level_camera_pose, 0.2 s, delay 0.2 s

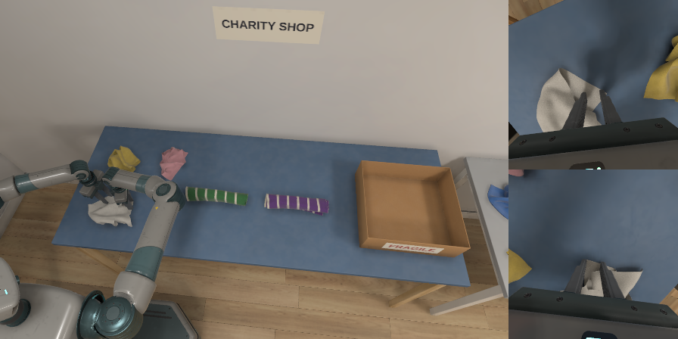R -641 1408 687, -7 100 -1, 18 0 -98, 33. L -765 1409 720, 6 100 -2, 29 0 96, 31. Base. Camera 2245, -1 85 53, 100 2 0
R340852422493600499518500402033 L309852430506600498529500596031 B500500500

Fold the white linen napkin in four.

R340853422 L309853430
